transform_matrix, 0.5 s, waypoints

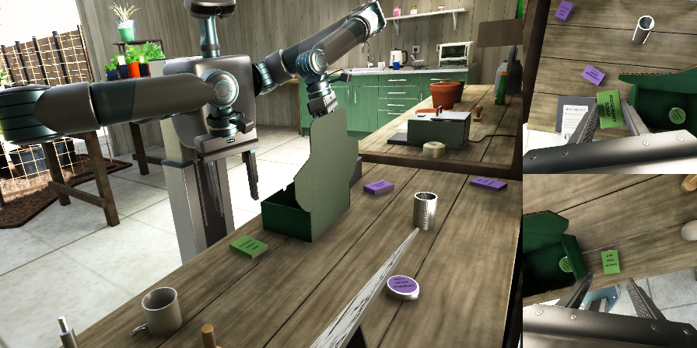R 424 -349 124, -2 7 -100, -42 -91 -6, 79. L 495 29 146, 25 7 -97, 25 -97 -1, 51. Base. Camera 941 -881 449, -60 73 -34, 79 61 -9
right matrix: 0.909 -0.418 -0.016 0.424 -0.415 -0.907 0.074 -0.349 -0.046 -0.060 -0.997 0.124; gripper: 0.079
left matrix: 0.934 0.254 0.251 0.495 0.243 -0.967 0.074 0.029 0.262 -0.009 -0.965 0.146; gripper: 0.051
base: 0.000 0.000 0.000

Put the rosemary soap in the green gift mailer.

right matrix: 0.991 -0.135 0.001 0.440 -0.135 -0.991 0.003 -0.350 0.000 -0.003 -1.000 0.080; gripper: 0.082
left matrix: 0.965 0.009 0.263 0.477 0.008 -1.000 0.003 -0.118 0.263 -0.001 -0.965 0.122; gripper: 0.041
base: 0.000 0.000 -0.001
